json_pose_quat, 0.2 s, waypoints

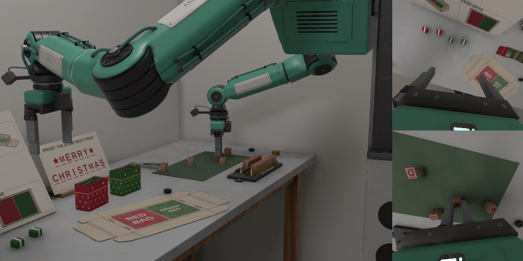R 483 -537 35, 0 0 -100, 22 -98 0, 20. L 593 303 234, 0 0 -100, 0 -100 0, 110. Base. Camera -117 1284 486, 35 -92 -19, -94 -35 -1
{"right": {"position": [0.483, -0.537, 0.035], "rotation": [0.001, 0.994, 0.108, 0.000], "gripper": 0.020}, "left": {"position": [0.593, 0.303, 0.234], "rotation": [0.000, -1.000, 0.000, 0.001], "gripper": 0.110}, "base": [0.000, 0.000, 0.000]}

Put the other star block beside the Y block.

{"right": {"position": [0.483, -0.537, 0.039], "gripper": 0.000}}
